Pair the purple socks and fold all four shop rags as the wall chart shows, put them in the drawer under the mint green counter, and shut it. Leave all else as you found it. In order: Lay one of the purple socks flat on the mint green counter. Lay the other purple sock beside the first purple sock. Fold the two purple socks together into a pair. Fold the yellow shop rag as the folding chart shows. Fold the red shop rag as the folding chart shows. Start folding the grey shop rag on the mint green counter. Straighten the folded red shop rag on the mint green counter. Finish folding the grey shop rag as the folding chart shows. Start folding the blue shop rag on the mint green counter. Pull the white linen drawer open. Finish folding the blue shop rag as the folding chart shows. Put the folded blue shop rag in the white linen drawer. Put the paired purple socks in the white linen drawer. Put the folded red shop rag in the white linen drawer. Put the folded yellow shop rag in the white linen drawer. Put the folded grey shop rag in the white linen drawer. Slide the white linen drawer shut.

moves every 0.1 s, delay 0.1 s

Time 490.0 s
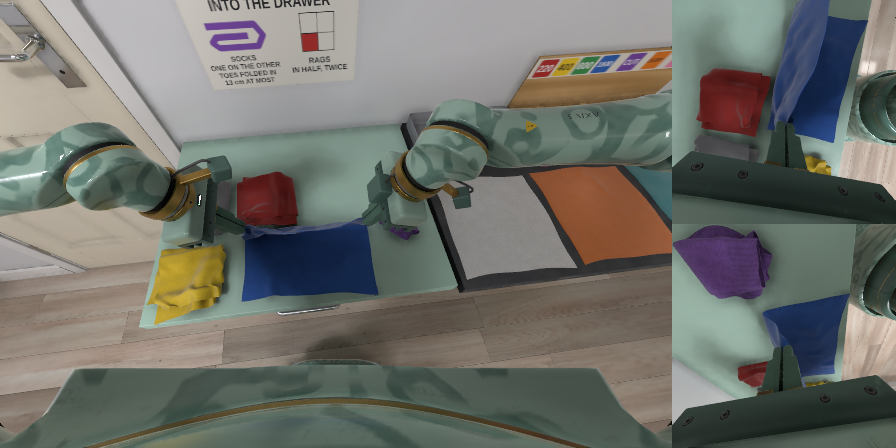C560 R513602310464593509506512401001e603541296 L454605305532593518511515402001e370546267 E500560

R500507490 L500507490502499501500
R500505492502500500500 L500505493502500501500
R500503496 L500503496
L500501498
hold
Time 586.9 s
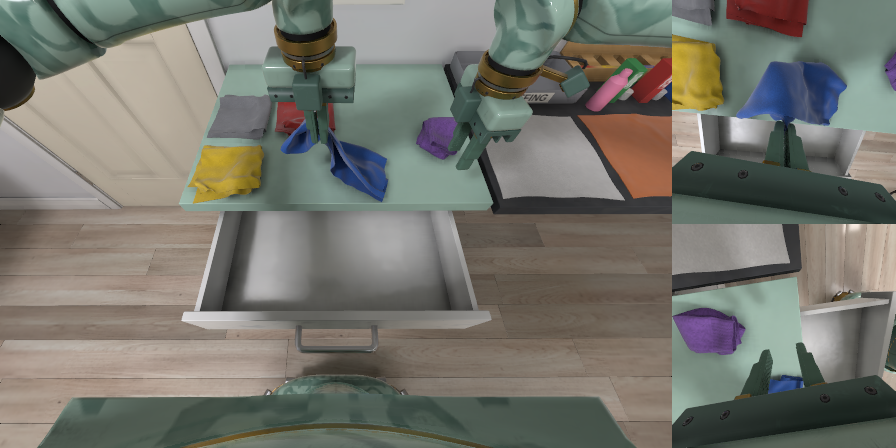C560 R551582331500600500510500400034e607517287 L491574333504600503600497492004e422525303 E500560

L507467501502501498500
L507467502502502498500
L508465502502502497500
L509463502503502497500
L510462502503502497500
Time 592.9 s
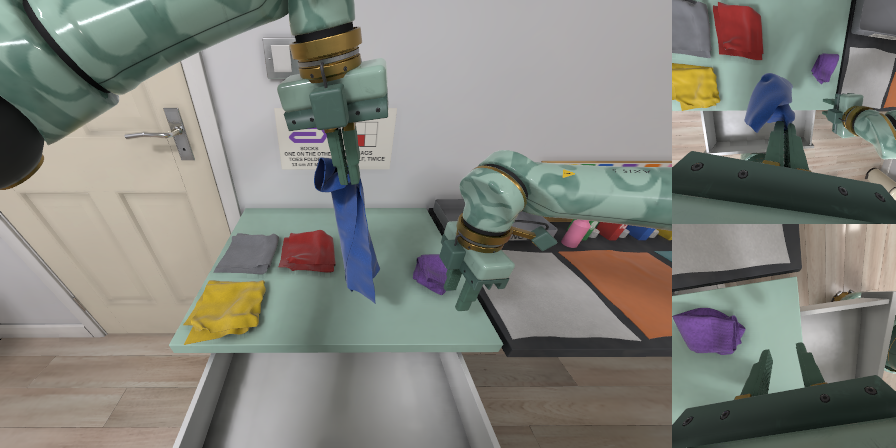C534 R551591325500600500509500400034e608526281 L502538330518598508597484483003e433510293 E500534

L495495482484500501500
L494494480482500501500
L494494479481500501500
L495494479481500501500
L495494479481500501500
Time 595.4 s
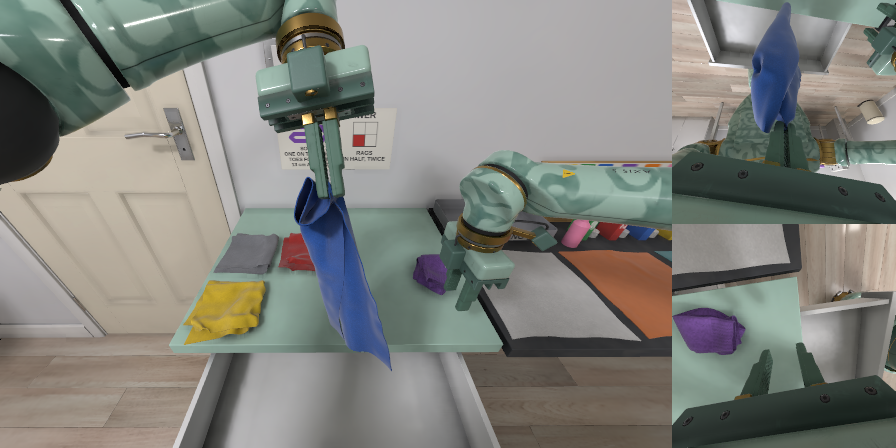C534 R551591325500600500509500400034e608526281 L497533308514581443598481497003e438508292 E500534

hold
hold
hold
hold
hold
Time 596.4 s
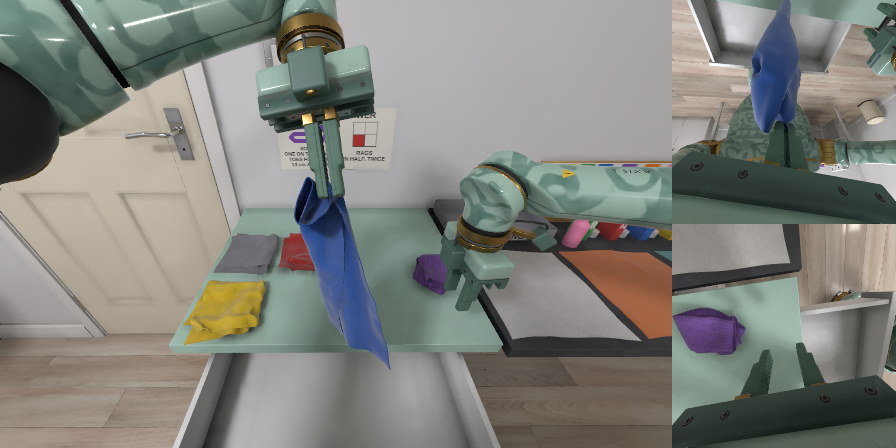C534 R551591325500600500509500400034e608526282 L497533308514581443598481497003e438508292 E500534

hold
hold
hold
hold
hold
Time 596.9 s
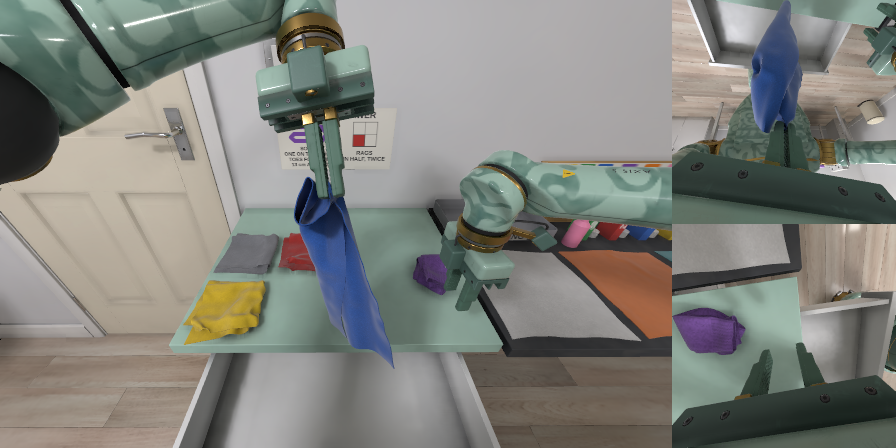C534 R551591325500600500509500400034e608526282 L497533308514581443598481497003e438508292 E500534

hold
hold
hold
hold
hold
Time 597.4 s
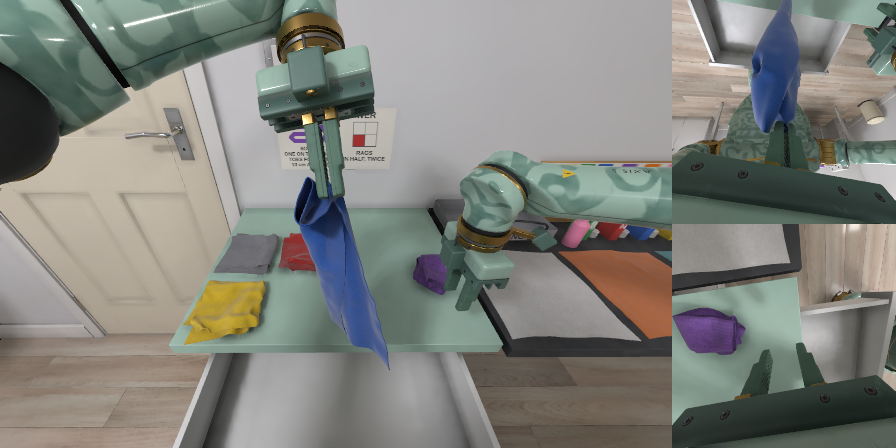C534 R551591325500600500509500400034e608526282 L497533308514581443598481497003e438508292 E500534

R502500499 L501501498501499500500e498499500
R504500500 L503503498503499500500
R508499500 L506507496506499500500
R511499501 L508510495509499499500
R514499501 L511513494511499499500
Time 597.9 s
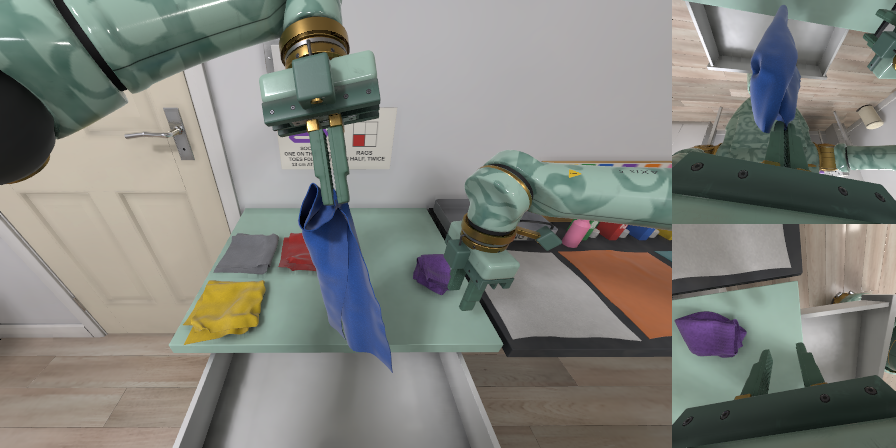C534 R554591325500600500509500400034e609526281 L498535307514584448598482497003e437509292 E500534

R515499501 L513515494513498498500
R516499500 L515517494514498498500
R516499501 L515517493515498498500
R515499501 L515518493514498498500
R512499500 L514517494514498498500
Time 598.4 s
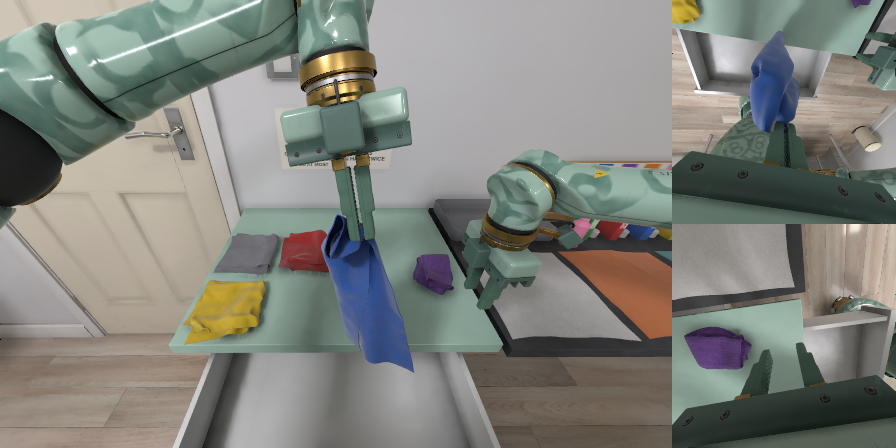C534 R562591326499600500509500400034e613527277 L506544304517594470598480495003e433514295 E500534

R509500500 L513516494513499498500
R506500500 L512515494512499498500
R503499500 L511513496510499498500
R501499500 L508510499508499498500
L506507503505499498500
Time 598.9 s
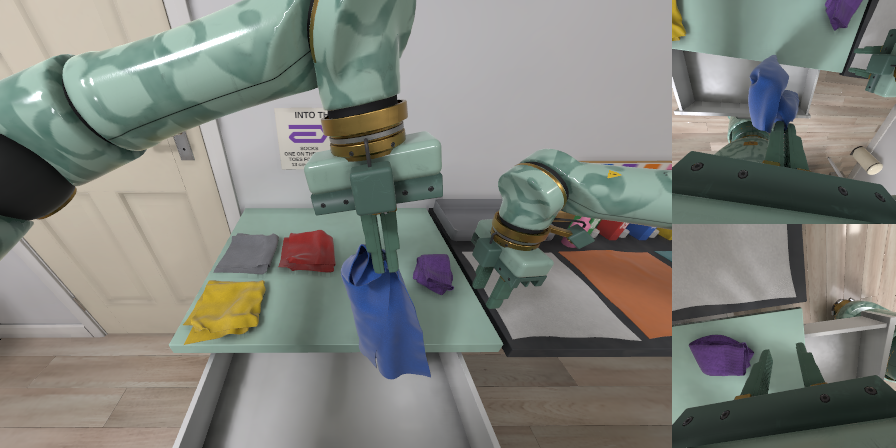C534 R565591326499600500509500400034e615527275 L512552302521597491597479493003e432518296 E500534

L505505508504499499500
L504504515503500499500
L504504522503500498500
L503503527503500498500
L503502530
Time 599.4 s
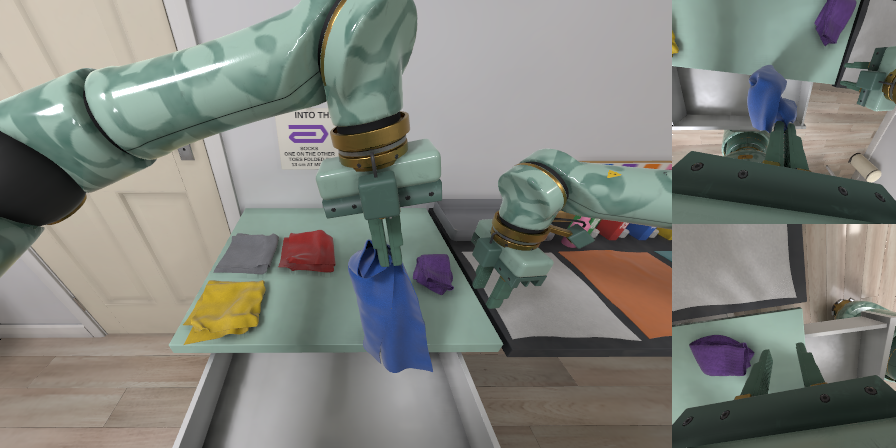C534 R565591326500600500509500400034e615527275 L515555310523597497597477492003e434520297 E500534

L502502529502499499500
L501502528503499498500
L499502528
L498502528503500499500
L497501527503500499500
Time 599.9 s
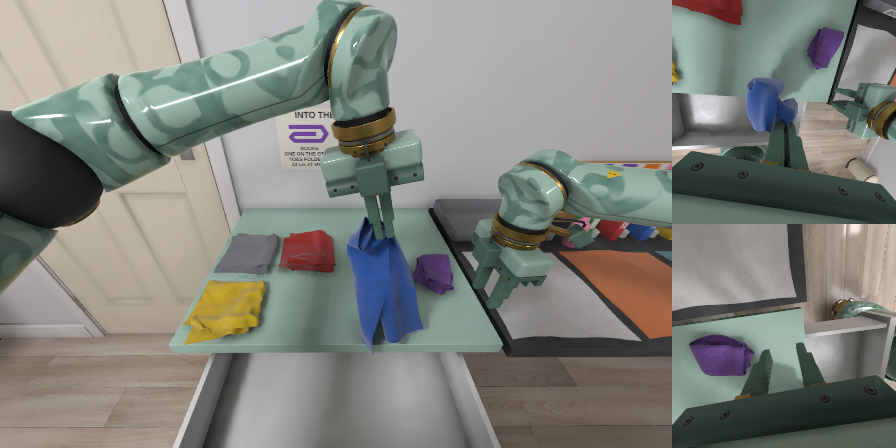C534 R565591326500600500509500400034e615527275 L515556325525597500597476492003e437520297 E500534

L495501526503499498500
L493502522
L491503518
L489506512
L485510508500500499500
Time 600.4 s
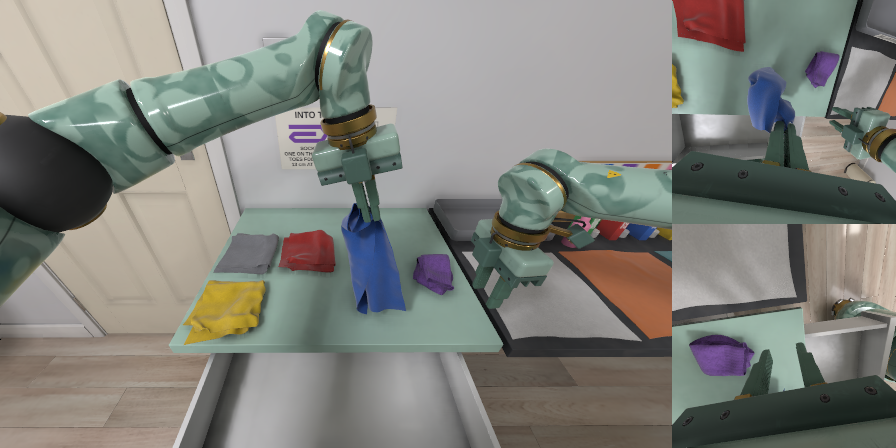C534 R565591326499600500509500400034e615527275 L511558337526597503596474492003e438521297 E500534

L481515506
L477518506499500499500
R499499500 L475522504
R498500500 L474524503498501499500
R495500500 L474525502
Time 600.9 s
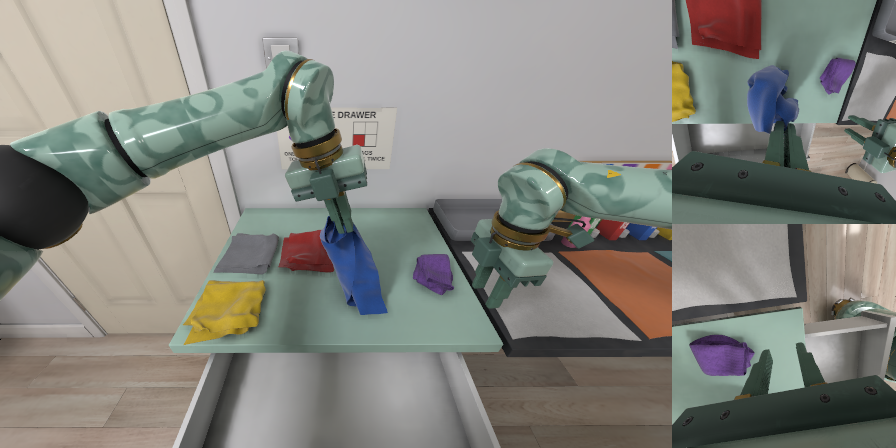C534 R565591326499600500509500400034e615527275 L500567340527596502596473492003e428527298 E500534

R493501500500501501500 L475524502
R492501501 L477523501
R491501501500501501500 L477522501499500499500e479519497
R489501501500501501500 L478521501
R488502502500501501500 L478522501500499498500
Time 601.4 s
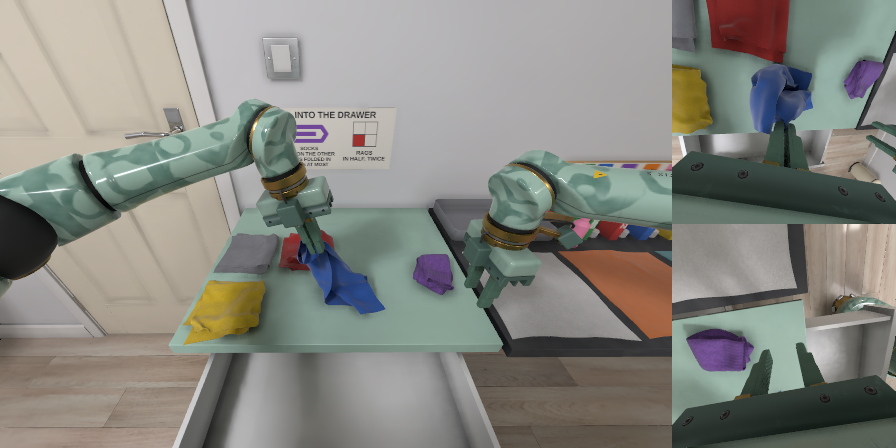C534 R561592327498600500508500400034e613527277 L488580341529596500595472492003e417536297 E500534

R487502502500501502500 L479522500
R486502502e493499506 L479522500500500498500
R487502502500501502500 L480521500
R487502502 L481520500
R487502501500501502500 L482521499
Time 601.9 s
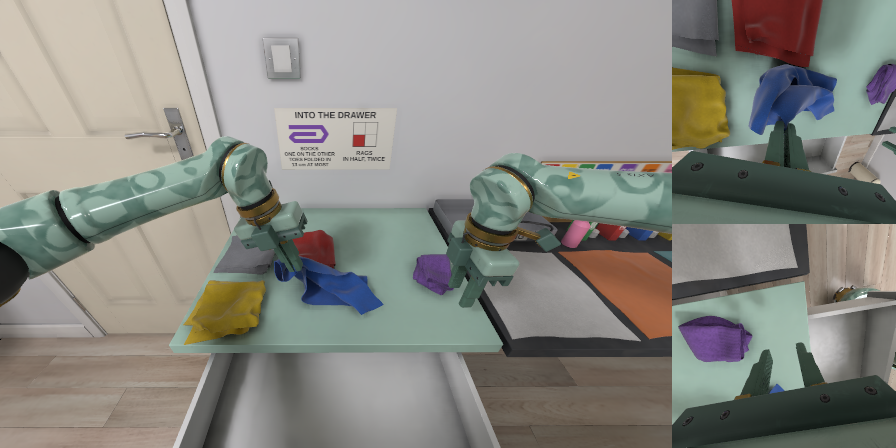C534 R554593329496600499506500400034e610528281 L477592341531595500595469492003e407544294 E500534

R487502502 L483521500
R489502502500501501500 L483521500
R490501501501501501500 L483520500
R491501501501501501500 L484519499
R493501501500501501500 L486517499
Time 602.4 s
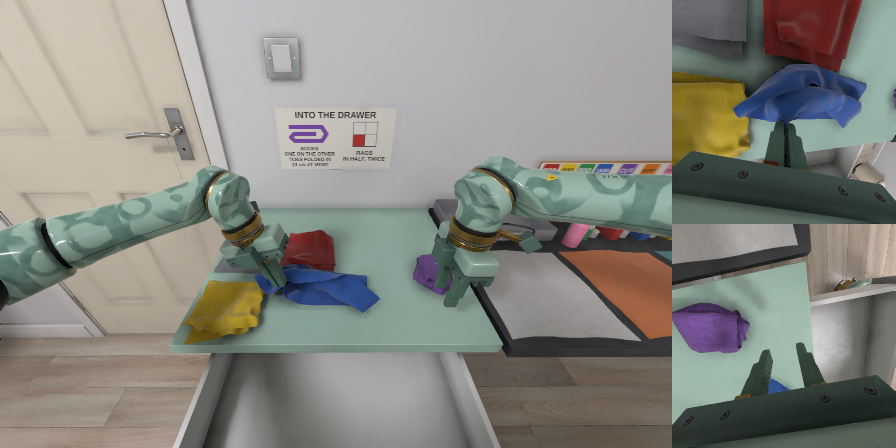C534 R548595330494600500504500400034e606529283 L468603341531595499595469492003e400550290 E500534

R495501501 L490513500
R497500500 L493508500
hold
R499499499 L499500499
hold
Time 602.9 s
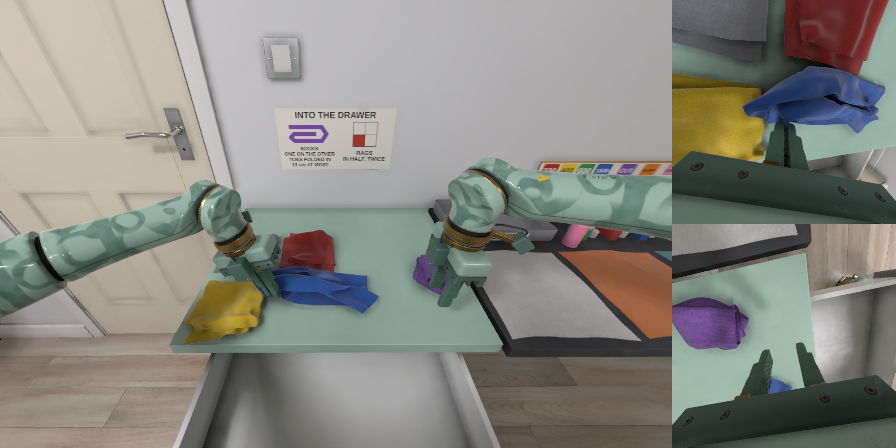C534 R546595330493600499504500400034e605530285 L464608341531595499595469492003e397553289 E500534

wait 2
E500502
E500516
E500539
E500556
E500556
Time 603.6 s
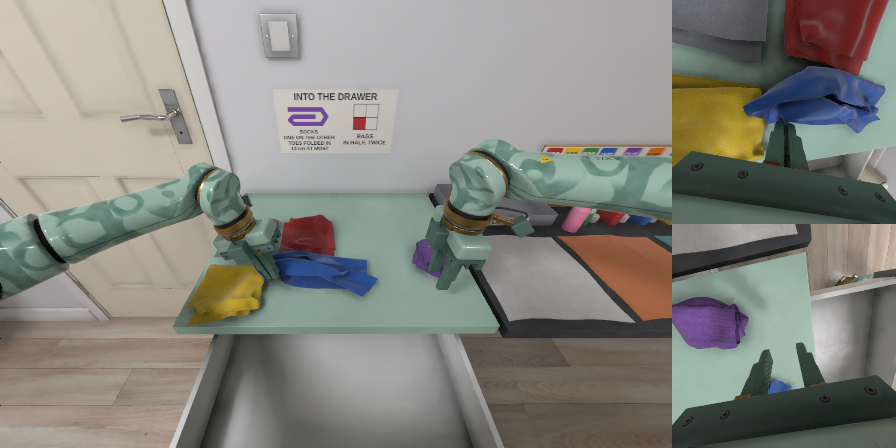C539 R546593331493600499504500400034e605528286 L464606342531595499595469492003e397551289 E500539

hold
hold
hold
hold
hold
hold
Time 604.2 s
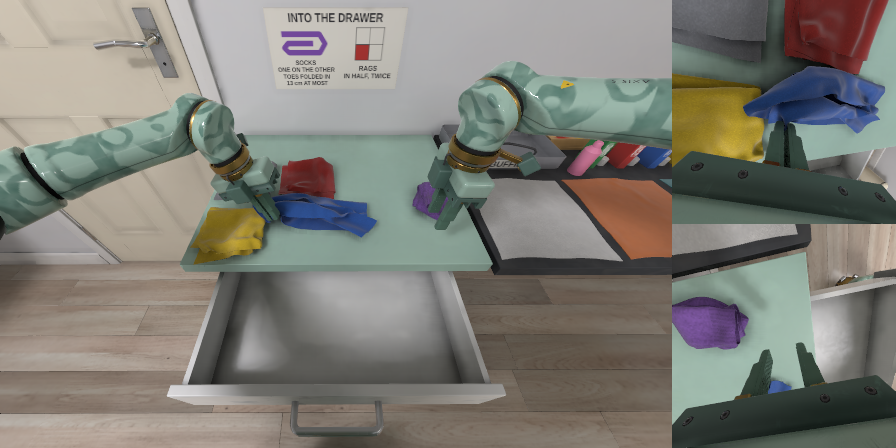C549 R546590333493600499504500400034e605525288 L464603343531595500595469492003e397548291 E500549

hold
R498500501500500500503
R496501503500500500504
R492502505
R489503508500501500500
R486504510
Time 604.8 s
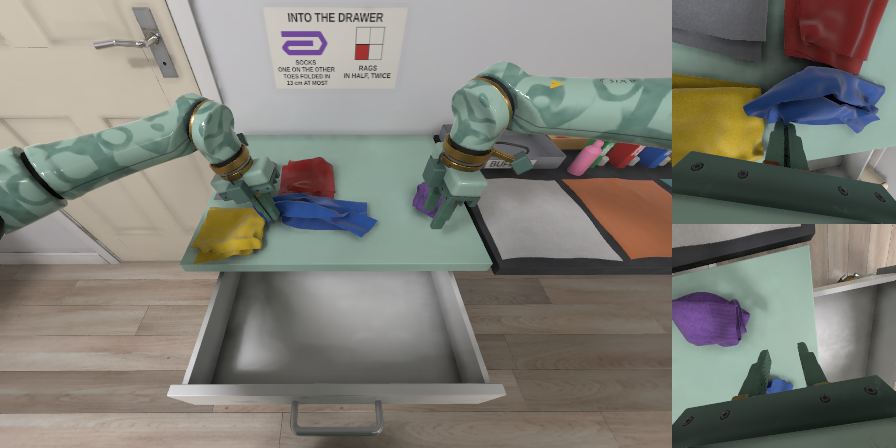C549 R544591335493600499504500400038e603525289 L464603343531595500595469492003e397548291 E500549

R484505511501501500504
R482505511501501500500
R481505510
R481506509500501501500
R481506507500502501503
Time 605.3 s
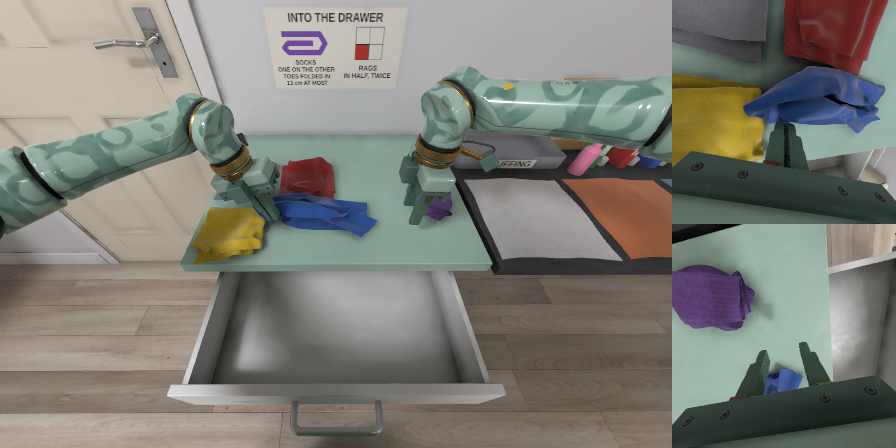C549 R535594340493600499502499400042e594527295 L464603343531595500595469492003e397548291 E500549

R479506506
R476506504501502500500
R474506503501502500500
R474506503500502500500
R478505502
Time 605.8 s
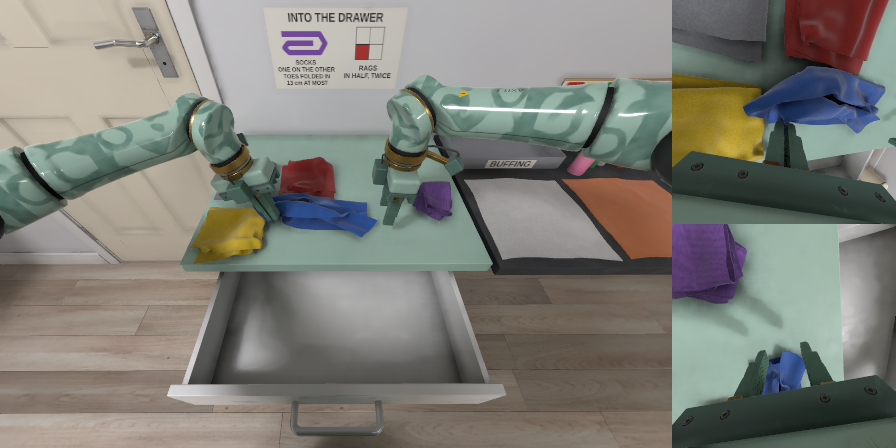C549 R523597343493600499499499400045e584530299 L464603343531595500595469492003e397548291 E500549

R484503501501501500500
R492501500501501500500
hold
hold
hold
R501503500500500496500
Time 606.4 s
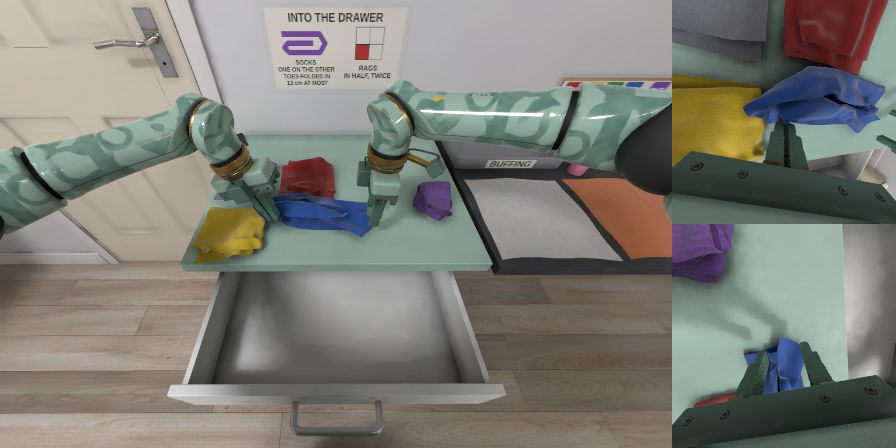C549 R517599344493600500497499400045e578531301 L464603343531595500595469492003e397548291 E500549

R501508500500500492497
R501513500500501487500
R502515500501501484500
R502513500501501485500
R501510500501500488500
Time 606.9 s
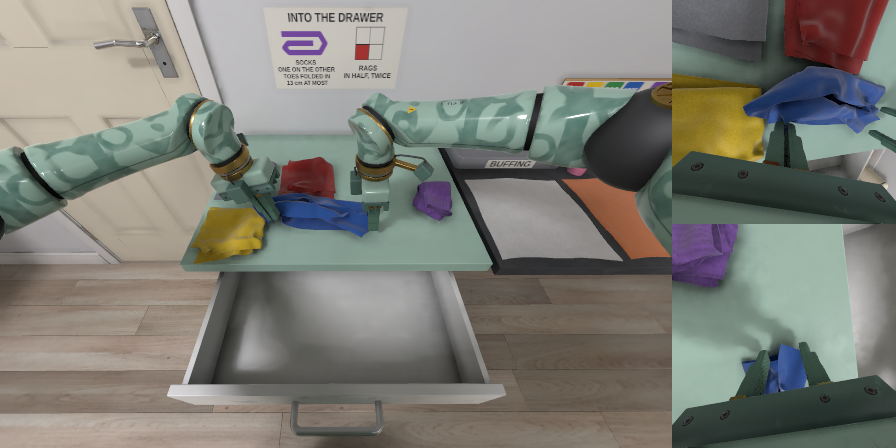C549 R518604344509600499496500400042e569531303 L464603343531595500595469492003e397548291 E500549

R501505500501500493500
R500501499500500497497
hold
hold
hold
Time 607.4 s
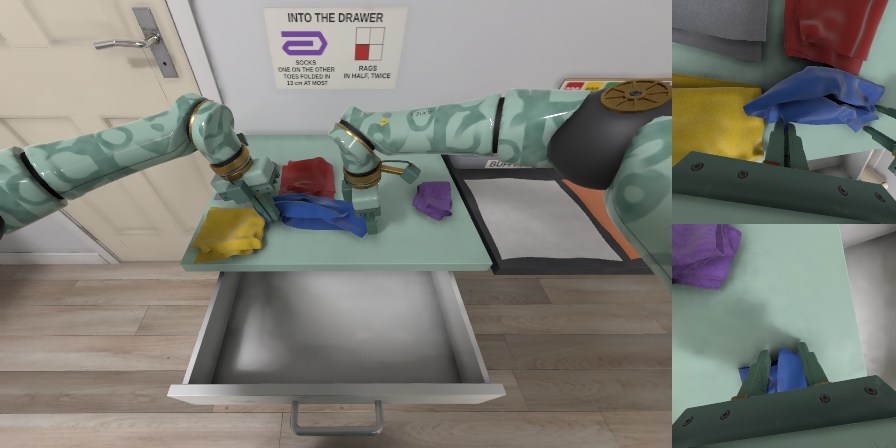C549 R518606344521598499495500400039e562531303 L464603343531595500595469492003e397548291 E500549

R501501500
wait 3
R500501500501500500490
R500501500501500500490
hold
R501501500500500501503
R501501500500500501492
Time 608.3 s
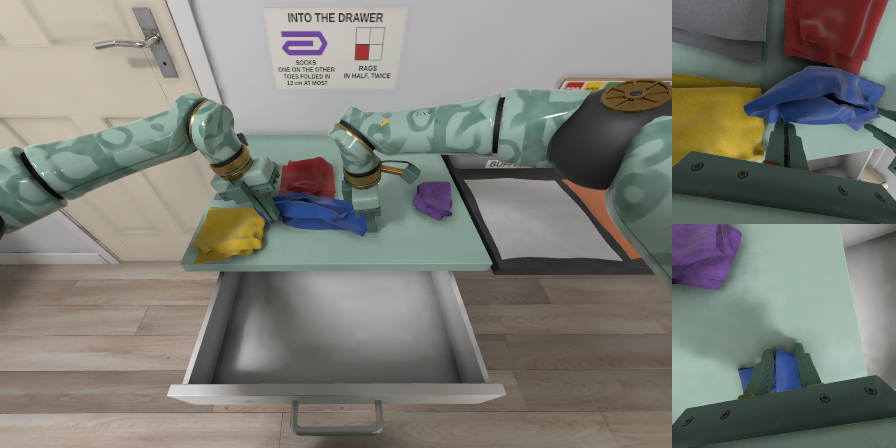C549 R518606344521598500495501400032e562531303 L464603343531595500595469492003e397548291 E500549

R500501499500500500490
hold
hold
hold
R500501499500500500490
R500501499500500500490
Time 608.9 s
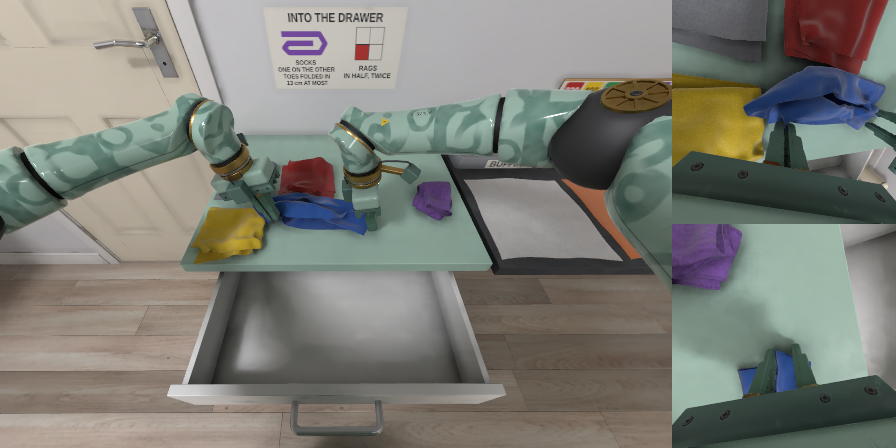C549 R518607344521598500495501400022e562531303 L464603343531595500595469492003e397548291 E500549

R500501499500500501492
R500501500500500501504
hold
hold
hold
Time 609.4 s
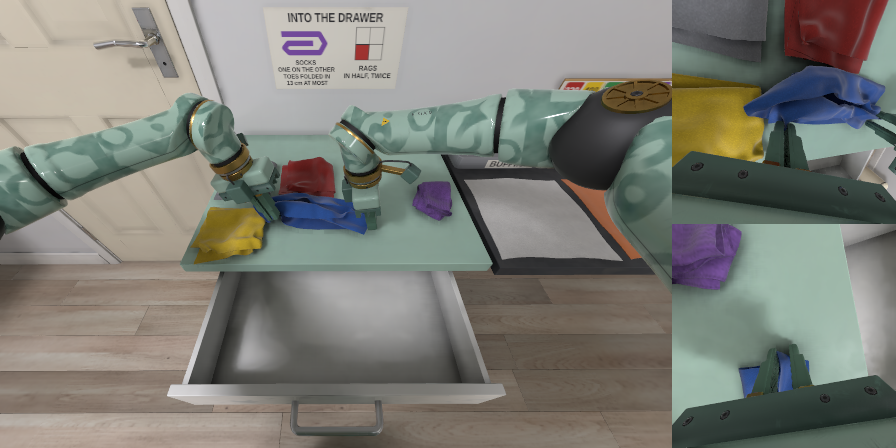C549 R518607344520598500495501400016e562531303 L464603343531595500595469492003e397548291 E500549

R501501499500499500492
hold
R500501499500500500500
hold
R500501499500500500495
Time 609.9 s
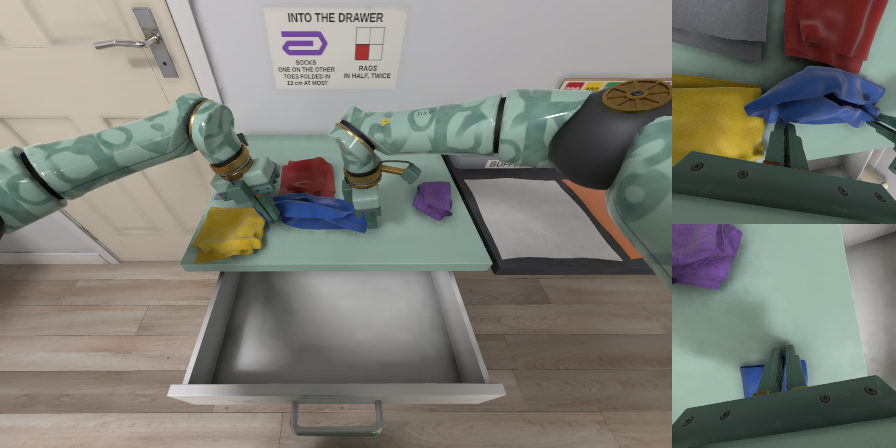C549 R518607344520598500495501400007e562531303 L464603343531595500595469492003e397548291 E500549

hold
hold
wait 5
R501499500500501501500 L504501499
R501497500500501502500 L509502499500500501500
R502494501501502503500 L512502498500500502500
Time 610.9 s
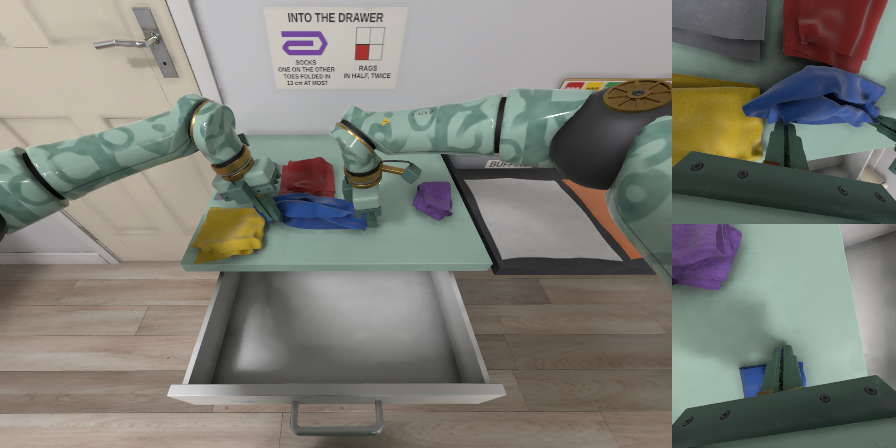C549 R518606344520598500495501400002e562531303 L465603343531595500595469492003e398548291 E500549

R503492502501504503500 L510501498501500503510
R505490503502507504500 L506500498501500502508
R506490504502511504500 L502500499500500500512
R508489506503514505500
R508489507504517505500 L500499500500500500506
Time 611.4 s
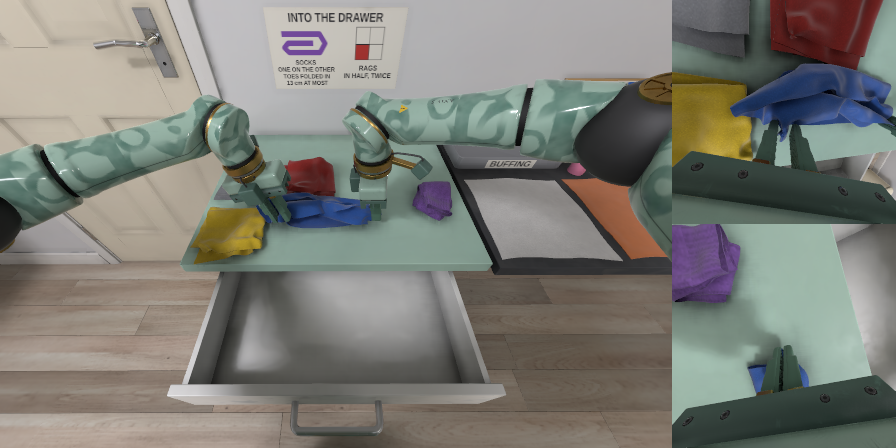C549 R520602346514599500482503402002e567530303 L468604343528596500596472492022e401548293 E500549

R510489508504518506500 L499494499500499501500
R511489509504518506500 L498488498500498501500
R511489511503517506500 L497482496499497501500
R511490512504517506500 L496478495499496501503
R511491512504518505500 L497478495499496502500
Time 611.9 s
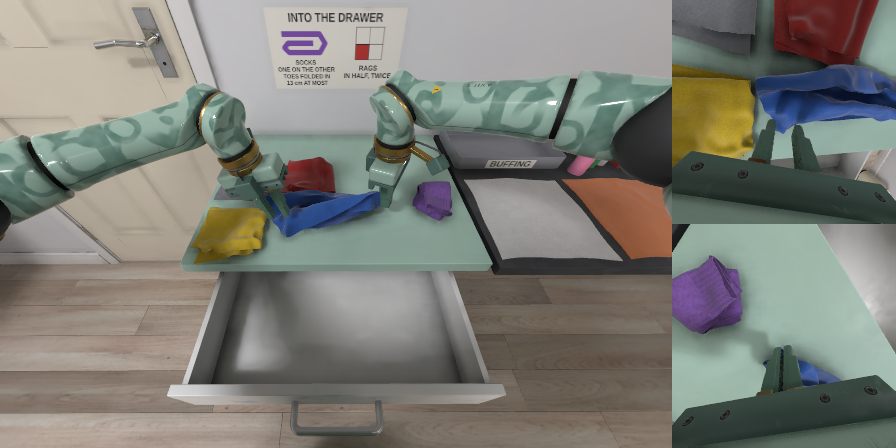C549 R526596351504600504452505412002e575529301 L467599342527596500596473495026e400545292 E500549

R510492512503518505500 L498481496498495502500
R509494512503517505500 L500486496498494502500
R509496513503517504500 L501491497498493502500
R509496513503518504500 L503493496498492503500
R509496514503518505500 L505494497498491503500
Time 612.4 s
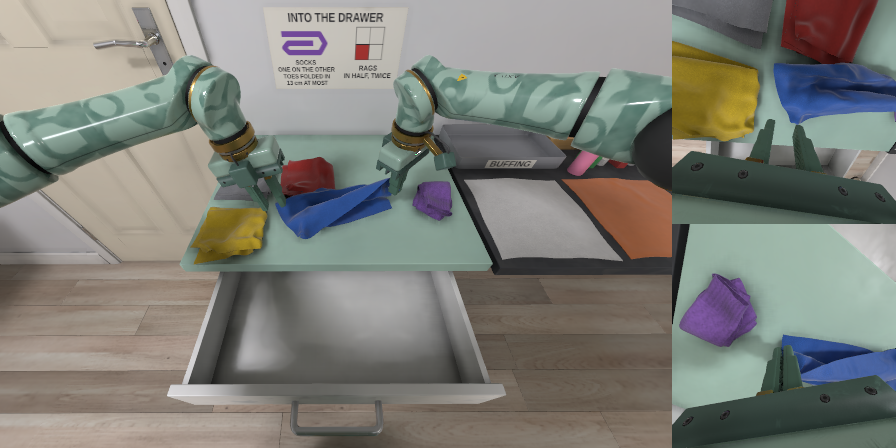C549 R531593358498600509427504432002e580530300 L467591341523597500597477507026e399540292 E500549

R509497514503519505500 L507494497498490503500
R509497515503519505500 L507494497497489503500
R508497515503519504500 L508494497497489503500
R508497514502518504500 L508495497498488504500
R508497513502517505500 L509496497498488504500
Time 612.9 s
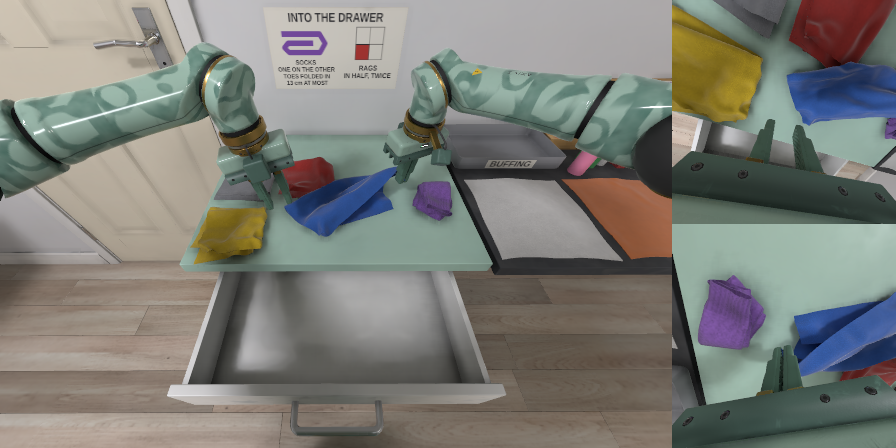C549 R535592366493599515408500461002e582532300 L470588339518598500595483526026e403538294 E500549

R507497513502516505500 L509496497498489503503
R507497512502515504500 L508496498498490502500
R505497510502513504500 L507497498499490502500
R504498508502511503500 L507498498499491502500
R504499507501509503500 L506498498499493502500
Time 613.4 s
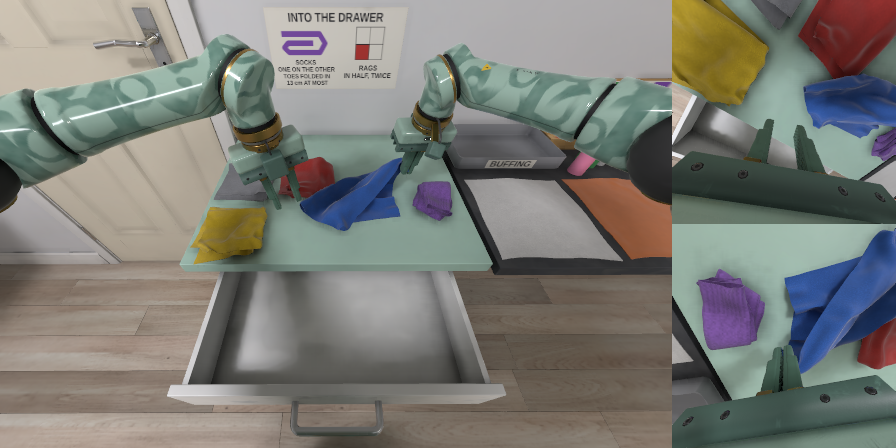C549 R538591372490598520401492486002e582533300 L475587338513599500589488545029e408536297 E500549

R503499505501506502500 L504498498499495502500
R502499503500504501500 L502499498
R501498501 L501499499500499500500
R500499500500501500500
hold
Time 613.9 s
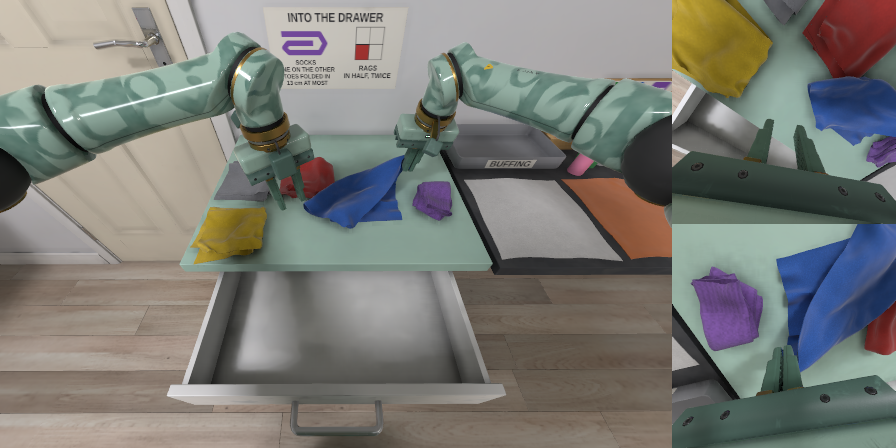C549 R540591374489597521401490495002e581534300 L476586338511599500586491551029e410536298 E500549

hold
hold
R499499500500500502500 L500499499500501500500
R499499501499500504500 L501499499500502500500
R499499502498500506500 L502499499501504500500
R499499503498500508500 L502500499501507500500
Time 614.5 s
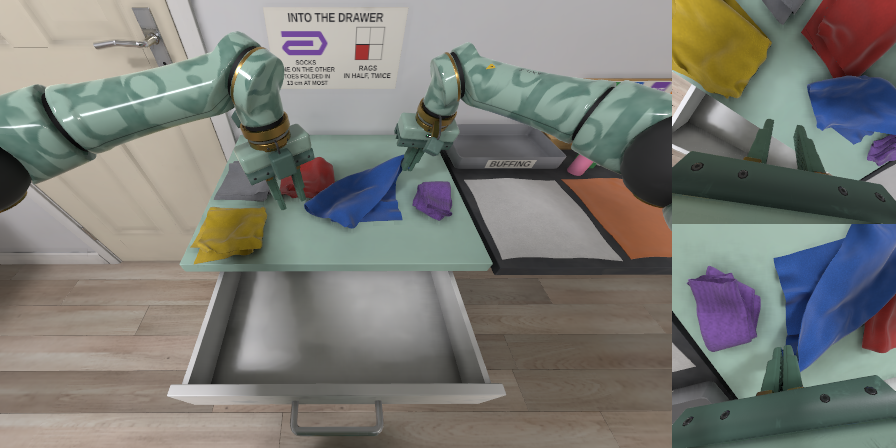C549 R539591375486597520401487495002e581535300 L476586338511599500587490549029e410536298 E500549

R498500503498500510500 L502500499501509500500
R498500504497500512500 L503499499501511500500
R498500505496500513500 L504499499502512500500
R498500505496499513500 L504499499502513499500
R497500505497499512500 L504499499502515499500
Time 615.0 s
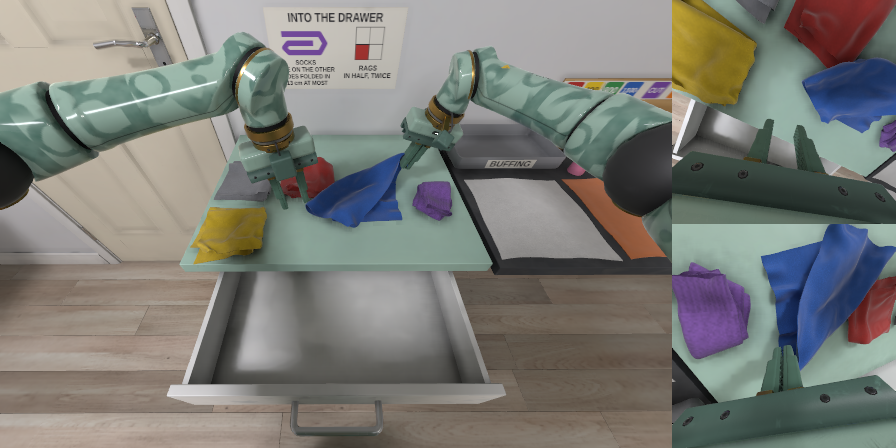C549 R538591377467593514406467496002e580538301 L478586338511599500594490532029e411535298 E500549

R498499505497500512500 L505499500502517499500
R498499505497500511500 L505499499502517500500
R499499504497500509500 L505500499502517500500
R498500502498500507500 L506499499503518499500
R499499501499500504500 L507499499503519499500
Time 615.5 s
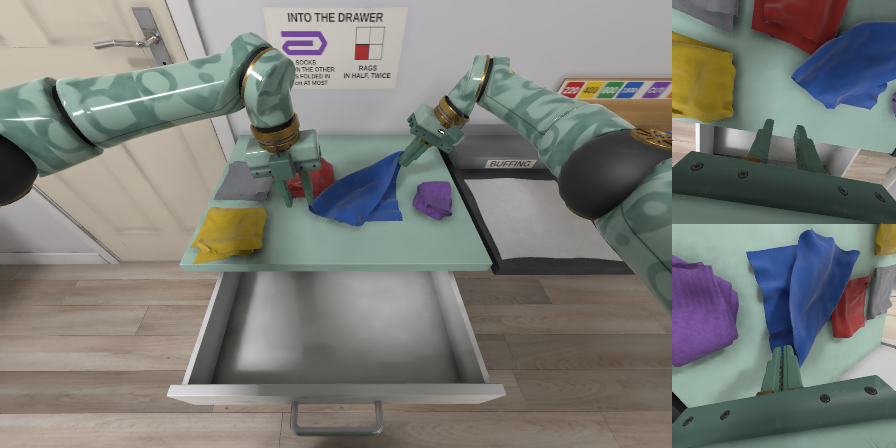C549 R537591380449586509414449497002e570542303 L480586338512599499599488502029e413534299 E500549

R500499500 L507499498503519499500
L507499499503519499500
L506499499503518499500
R500499499500500501500 L507499499503518499500
L507500499502517499500
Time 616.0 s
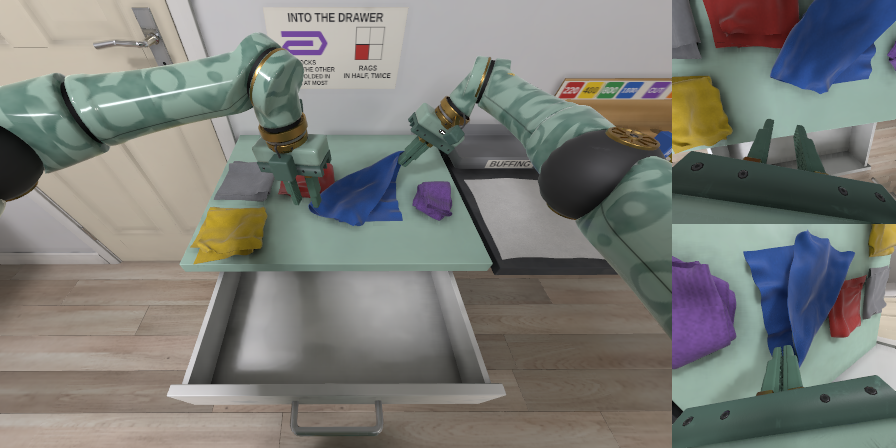C549 R537591380447585508415447497002e565542303 L484586338513599500594487467029e415533299 E500549

L507500499502517499500
L508499500502516499500
L508499500503516499500
L509500500503517499500
L510500500503518499500
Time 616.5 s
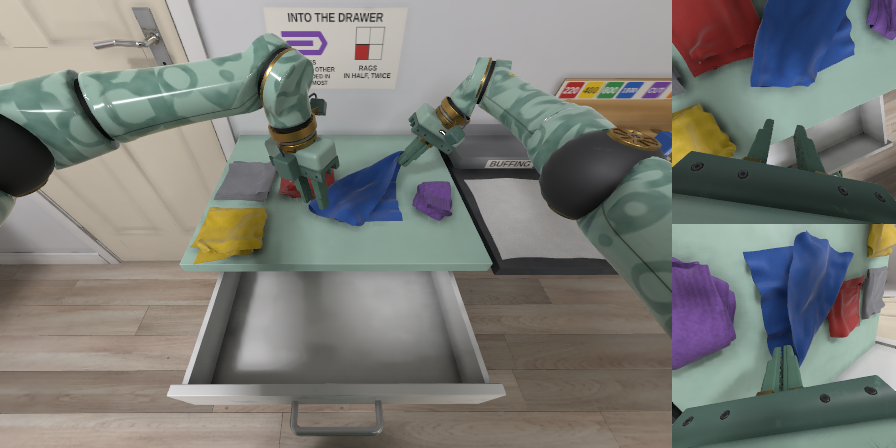C549 R537591380447584508415447497002e566542303 L488586338515599500579488440029e418532300 E500549

L511500500503518498500
L512501501503519498500
L513501501503519498500
L513501501504519498500
L514502501504518497500
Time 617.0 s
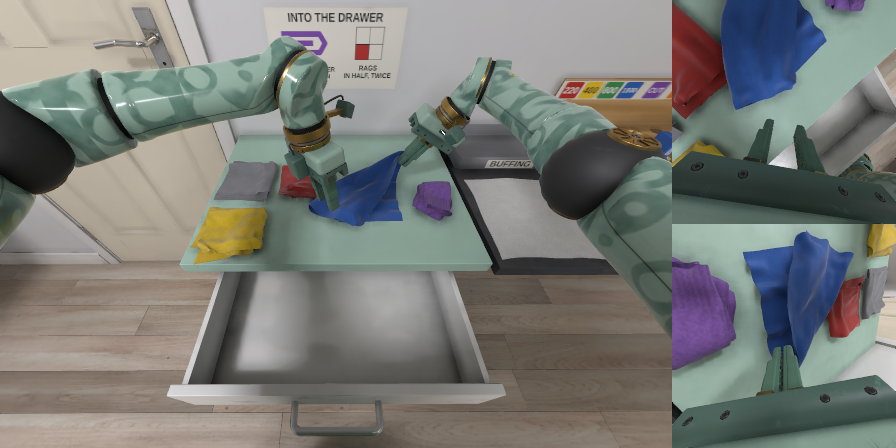C549 R537591380447584508415447497002e566542303 L494587339517598499554489416029e422532301 E500549

L514502502503518497500
L515502502503517498500
L516502502504516498500
L516502502504514497500
L516503503503513497500
